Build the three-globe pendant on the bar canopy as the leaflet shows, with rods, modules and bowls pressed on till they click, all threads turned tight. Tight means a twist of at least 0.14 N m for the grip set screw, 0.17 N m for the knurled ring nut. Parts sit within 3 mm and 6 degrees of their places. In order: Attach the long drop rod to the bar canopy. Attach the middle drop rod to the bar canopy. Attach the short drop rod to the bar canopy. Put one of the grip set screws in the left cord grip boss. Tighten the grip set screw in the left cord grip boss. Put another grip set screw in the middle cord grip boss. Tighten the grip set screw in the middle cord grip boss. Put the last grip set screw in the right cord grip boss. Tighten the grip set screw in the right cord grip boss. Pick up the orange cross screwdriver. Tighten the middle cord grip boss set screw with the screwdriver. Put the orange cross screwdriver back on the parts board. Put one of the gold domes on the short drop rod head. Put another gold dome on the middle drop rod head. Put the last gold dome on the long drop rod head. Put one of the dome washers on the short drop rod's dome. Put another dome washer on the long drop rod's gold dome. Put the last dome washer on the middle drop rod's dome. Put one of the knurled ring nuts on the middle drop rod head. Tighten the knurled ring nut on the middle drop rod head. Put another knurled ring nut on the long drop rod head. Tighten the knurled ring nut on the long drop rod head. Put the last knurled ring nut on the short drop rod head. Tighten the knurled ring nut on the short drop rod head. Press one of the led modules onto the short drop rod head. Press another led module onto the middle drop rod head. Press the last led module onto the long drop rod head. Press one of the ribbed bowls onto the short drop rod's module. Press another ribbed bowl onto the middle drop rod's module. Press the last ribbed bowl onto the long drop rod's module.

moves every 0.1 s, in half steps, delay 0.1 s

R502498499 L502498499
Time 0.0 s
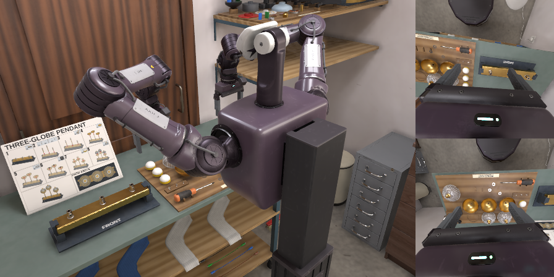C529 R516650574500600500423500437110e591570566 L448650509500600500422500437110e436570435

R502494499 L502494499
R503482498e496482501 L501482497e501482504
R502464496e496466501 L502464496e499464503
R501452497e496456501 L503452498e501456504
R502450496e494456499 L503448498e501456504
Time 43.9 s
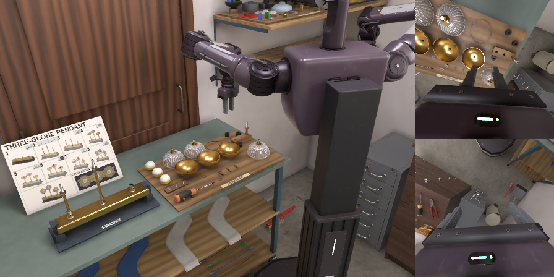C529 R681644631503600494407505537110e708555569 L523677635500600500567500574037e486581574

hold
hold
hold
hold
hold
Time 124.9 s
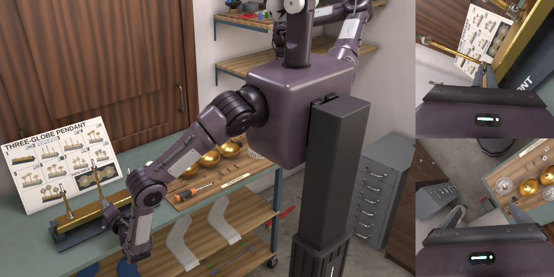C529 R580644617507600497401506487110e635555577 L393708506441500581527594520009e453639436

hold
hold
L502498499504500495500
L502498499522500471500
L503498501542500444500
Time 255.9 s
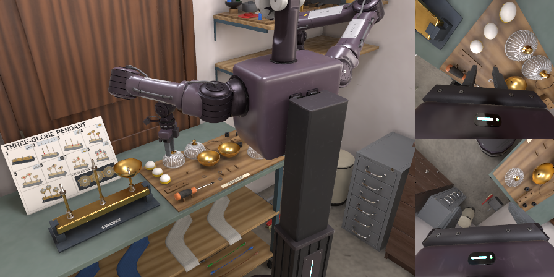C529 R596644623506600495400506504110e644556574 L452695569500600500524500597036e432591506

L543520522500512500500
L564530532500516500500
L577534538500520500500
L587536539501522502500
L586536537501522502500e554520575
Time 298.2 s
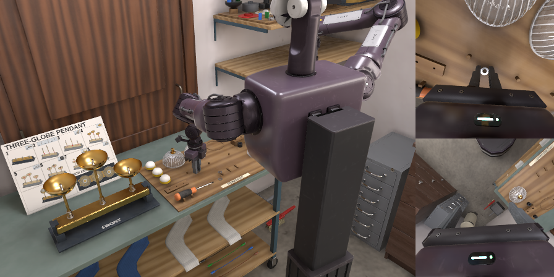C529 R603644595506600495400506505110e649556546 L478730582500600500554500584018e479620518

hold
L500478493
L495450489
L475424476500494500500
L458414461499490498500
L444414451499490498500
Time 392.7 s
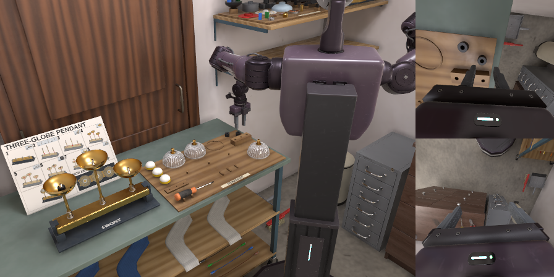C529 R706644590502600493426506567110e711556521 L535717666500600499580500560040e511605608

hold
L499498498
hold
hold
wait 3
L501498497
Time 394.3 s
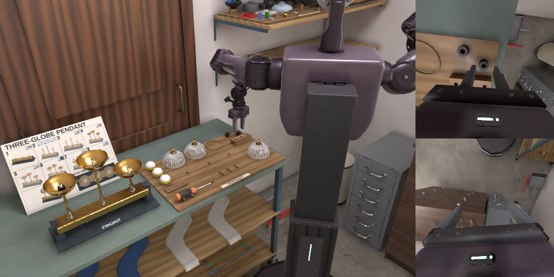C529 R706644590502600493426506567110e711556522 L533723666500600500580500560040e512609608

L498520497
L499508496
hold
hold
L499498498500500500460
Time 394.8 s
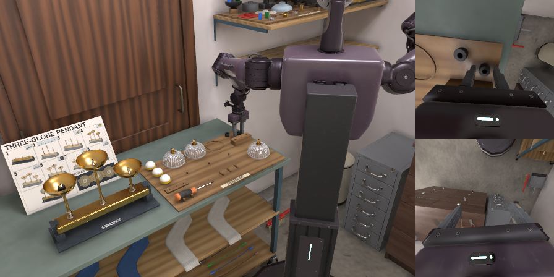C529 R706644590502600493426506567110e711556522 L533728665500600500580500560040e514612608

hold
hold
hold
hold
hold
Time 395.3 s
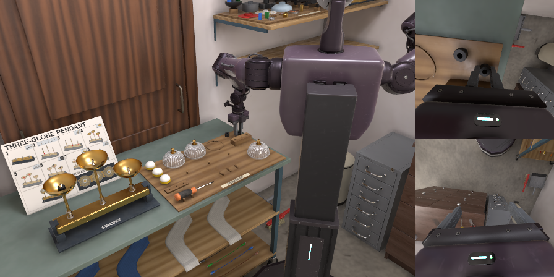C529 R706644590502600493426506567110e711556522 L533728666500600500580500560023e514612608

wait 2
L499478496
L501456494
L503434486
L507418474e466448491
L511412462e460444483
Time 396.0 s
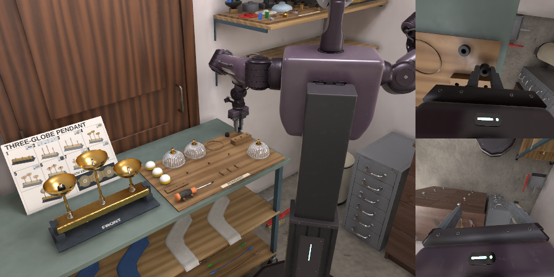C529 R706644590502600493426506567110e711556522 L533719664500600501580500560023e509607607

L516414451e458450480
L518416443
L520418439
L521424436
L521426436
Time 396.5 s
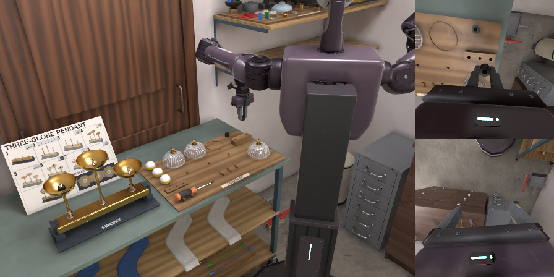C529 R706644589502600493426506567110e711556522 L539694650500600501580499560023e493592597

L522428435
L522432435
L517446446
L513464461
L507482478
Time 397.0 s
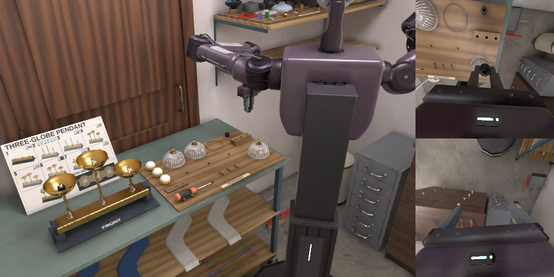C529 R706644589502600493426506567110e711556522 L544676634500600501580499560023e487588590

hold
L499500498
hold
hold
B497503505
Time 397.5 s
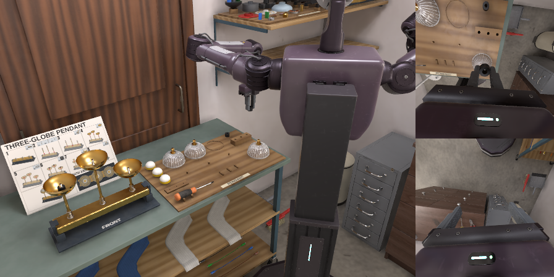C529 R706644590502600493426506567110e711556522 L545675632500600500580500560023e487588590

B492509515
B487515526
B482521536
B476526546
B471531554
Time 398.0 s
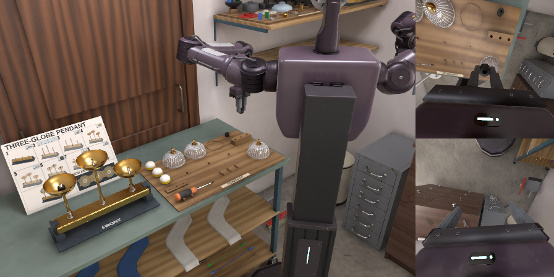C529 R690644595502600493420506560110e698556529 L525675623500600500574500567023e467588571

B467535561
B464537567
B462539572
B460541575
B459543577
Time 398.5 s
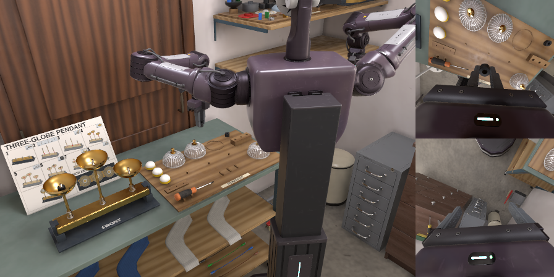C529 R641644601504600494408506538110e665556540 L475675586500600500555500584023e431588520

B459542577
B459541576
B461540573
B464538569
B467535563
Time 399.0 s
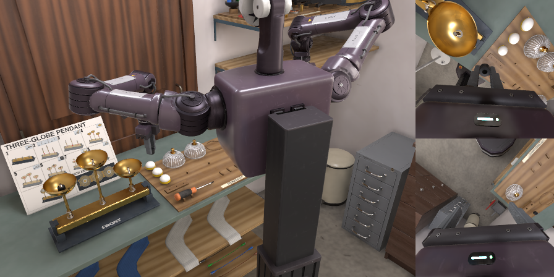C529 R585644593506600495401506509110e627556542 L430675530500600501528499596023e408588456

B470531555
B475527547
B480522538
B486516529
B491510518
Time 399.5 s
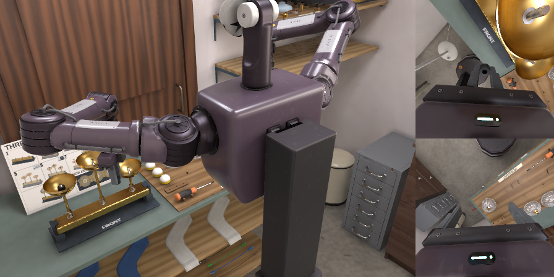C529 R552644579507600496401506491110e604556537 L411675488500600501510499600023e404588416

B496504508
hold
hold
hold
hold
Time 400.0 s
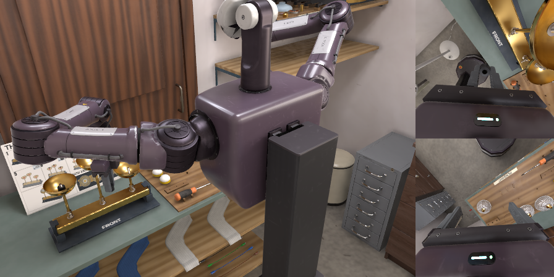C529 R548644578507600496401506488110e602556537 L410675484500600500507500600023e404588413

hold
L497472499500490500500e503480508
L494444509500476500500e507458514
L487434520500450500500e511442521
L479434530500422500500e512444530
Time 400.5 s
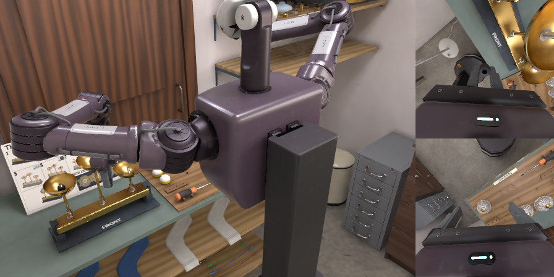C529 R548644577507600497401506488110e603556537 L409669485500600501498499600023e405583413

L474446534500410500500e512454537
L471460533500408500500e509470539
L471470533500408500500e510474541
L473478532500408500500e510478544
L474482534500408500500e507490543
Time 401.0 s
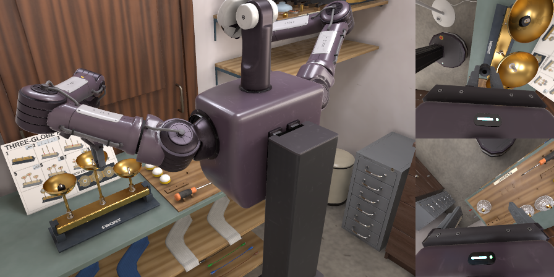C529 R548644577506600496401506488110e603556537 L401655495500600500419500559023e408571423

L474486534500408500500e511488546
L474488534500408500500e511490546
L472490535501408502500e506502546
L473496532501408502500e509502547
L473498532500408500500e513500549
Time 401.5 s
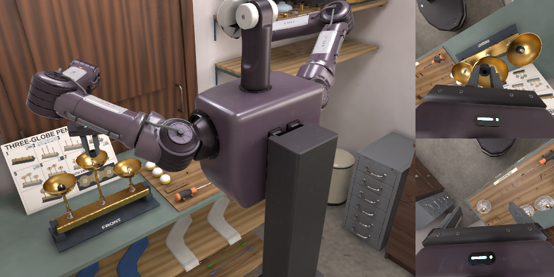C529 R548644577506600496401506488110e603556537 L394652504500600500401500483023e410569432

L474500534502410499500e511508553
L475506531501416502500
L483512521501436502500
L490514511502460499500
L495508503500480500500
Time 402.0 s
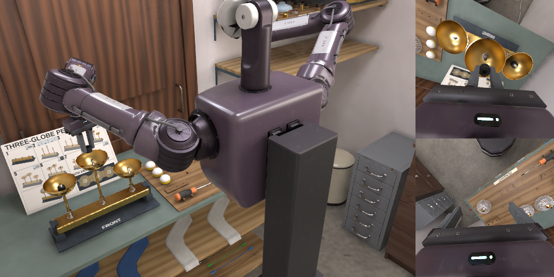C529 R548644578506600496401506488110e603556537 L387654513500600500443500418023e412572443

hold
hold
hold
hold
hold
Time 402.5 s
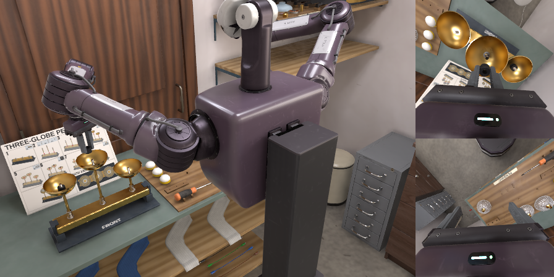C529 R548644577506600496401506488110e603556537 L386655514500600500451500413023e412573445

hold
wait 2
L511510488
L519522478
L516524480
L508520487
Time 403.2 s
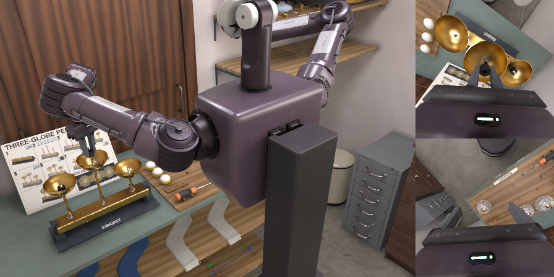C529 R548644577506600496401506488110e603556537 L388658512500600500451500413023e410574442

L506518494
L503516498
L502510499
hold
hold
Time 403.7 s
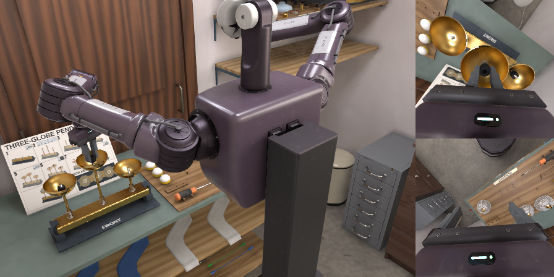C529 R548644578506600496401506488110e603556537 L389663511500600500451500413023e409577441

hold
L502510496
L501522497
L501524497
L501516497502506499500
L501508497502536499500e504494507
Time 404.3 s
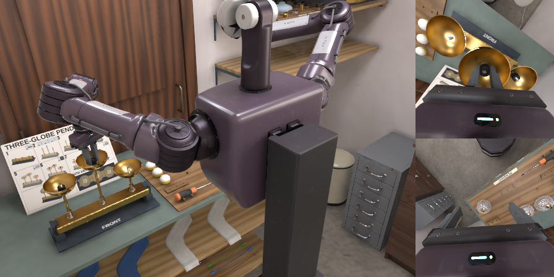C529 R548644577506600496401506488110e603556537 L389666511500600500451500413022e409578441

L501502497501572502500e509484513
L501502497501596502500
L501502497500608500500
L502502499500612500500
L501502497500612500500e502502506
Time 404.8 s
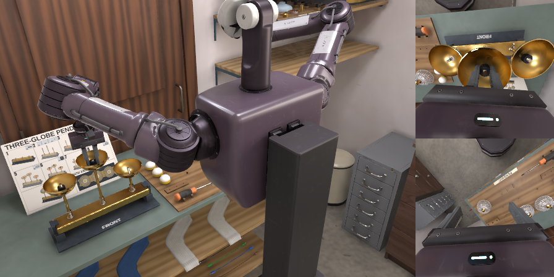C529 R548644577506600496401506488110e603556537 L389667511500600500406500465022e410575442

L501502497501612502500
L501502497502612499500e499506503
L501502497500612500500
L502502499501612502500e500506507
L503502498500612500500
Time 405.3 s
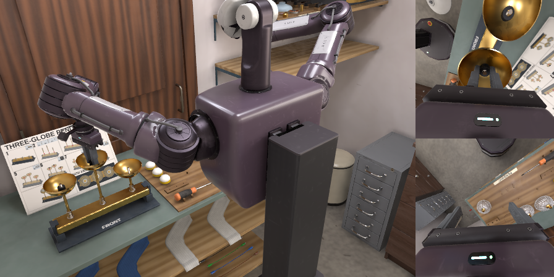C529 R548644577506600496401506488110e603556537 L389667511500600500425500566022e411574442

L501502497502612499500e501504504
L501502497502612499500e498510504
L503502498500612500500
L502502496501614502500e499506506
L502502496502614499500
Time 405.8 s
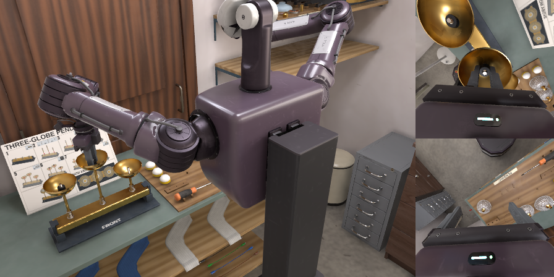C529 R548644577506600496401506488110e603556537 L389667511500600500521500598022e411574442

L501502497502612499500e501504509
L503502498500612500500e500508507
L502502496500612500500
L501502497502612499500e502502506
L502502496500612500500
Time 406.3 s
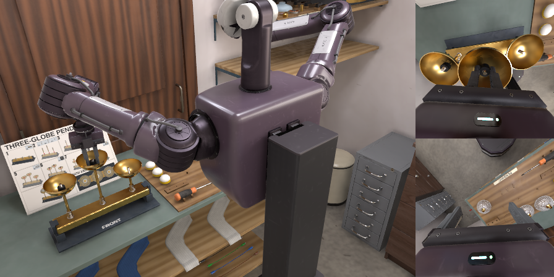C529 R548644577506600496401506488110e603556537 L389667511500600500596500527022e410574442

L502502496500612500500e500506507
L501502497500612500500e498512504
L501502497500610500500
L501502497500600500500e504498509
L501502497500584500511
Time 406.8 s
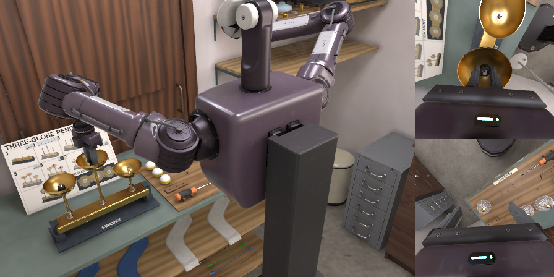C529 R548644577506600496401506488110e603556537 L389667511500600500570500428022e411574442

L501502497500550500500
hold
hold
hold
hold
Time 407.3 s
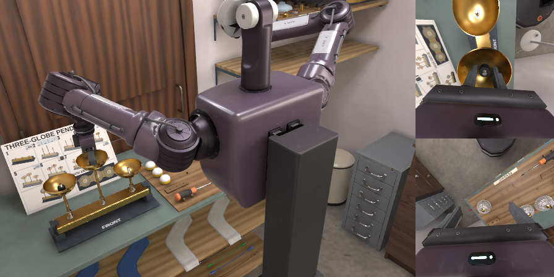C529 R548644577506600496401506488110e603556537 L389668511500600500536500407033e411573443

L502498496500494500500
L502498496500464500500
L501498497500432500500
L501498497502410499500
L501498497502398499500
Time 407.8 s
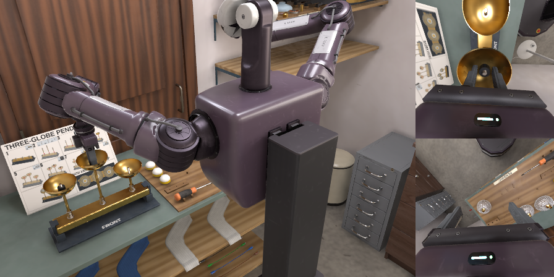C529 R548644577506600496401506488110e603556537 L389668511500600500567500426033e410576442

L501498497500394500500
L501498497500394500500
L502498496500392500500e499512506
L502498496500392500500e501506509
L502498499500394500500e502504511
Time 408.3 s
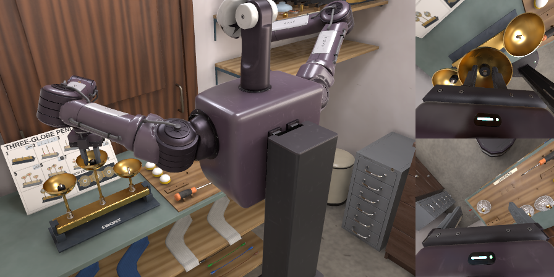C529 R548644577506600496401506488110e603556537 L389668511500600501600500509033e408580440

L502500499500394500500
L501500497500394500500e503500508
L501500497500394500500
L502496499500392500500e504498509
L501500494500394500500
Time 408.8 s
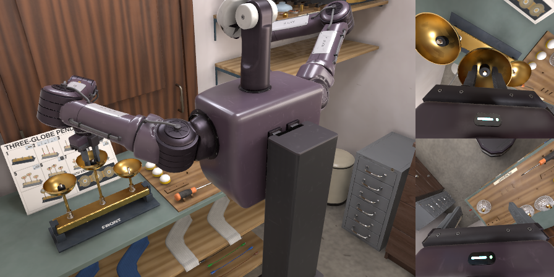C529 R548644577506600496401506488110e603556537 L389667511500600501543499590033e408581440

L501498497500394500500e503500508
L502500496500394500500
L502496499500394500500e504496509
L501500497501392497500
L501498497500392500500e503500508
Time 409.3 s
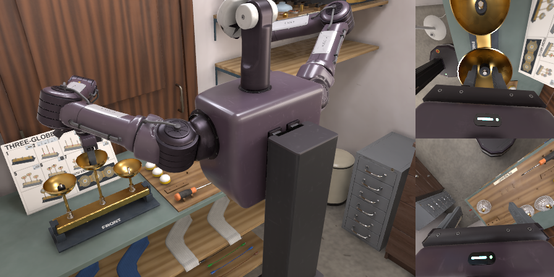C529 R548644577506600496401506488110e603556537 L389668511500600500445500584033e408580440

L501500494500394500500e503500508
L502496499500394500500e504498509
L502500496500394500500e502504511
L501500497500394500500e504500509
L501500497500392500500e504500509
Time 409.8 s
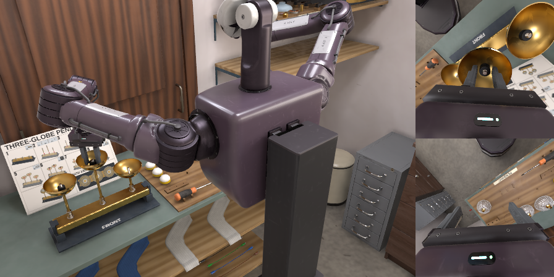C529 R548644577506600496401506488110e603556537 L389667511499600501400500496033e408580440

L501498497500394500500e501506509
L502498496502396499500e501502509
L502500496502404499500
L501498497500422500500
L501500497499454498500
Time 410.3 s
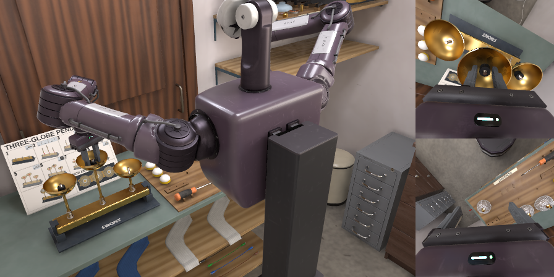C529 R548644577506600496401506488110e603556537 L389667511500600501449500414033e408581440

hold
L502498496500498500500
hold
hold
L501498497500500500467
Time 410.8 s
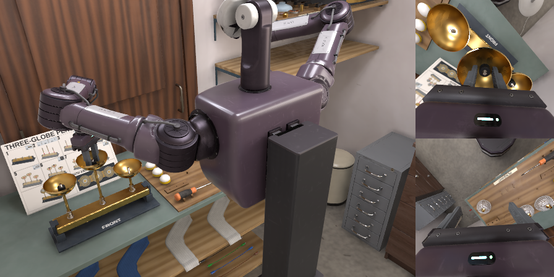C529 R548644577506600496401506488110e603556537 L389667511500600500468500405033e408582441

hold
hold
hold
hold
hold
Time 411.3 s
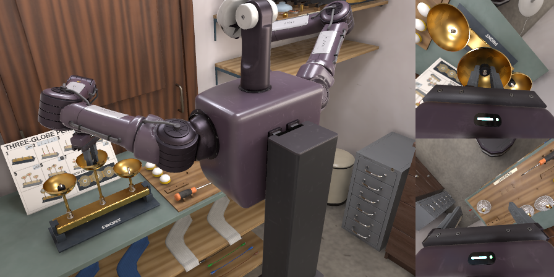C529 R548644577506600496401506488110e603556537 L389667511500600500468500405023e408582441

L501500497501506502500
L501500497501536502500e504490507
L502500496500570500500
L501500497500592500500
L501500497500604500500e509484513
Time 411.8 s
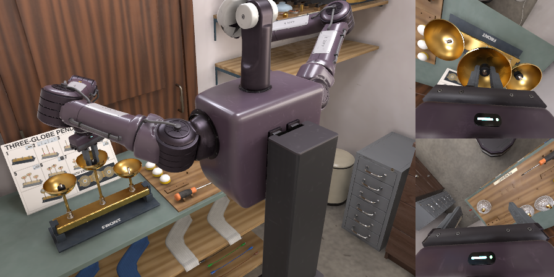C529 R548644577506600496401506488110e603556537 L389667511500600500436500423023e408580441

L502500499500606500500
L502500496500606500500
L501500497500608500500e509484511
L501500497500608500500
L501500497500606500500e504496507
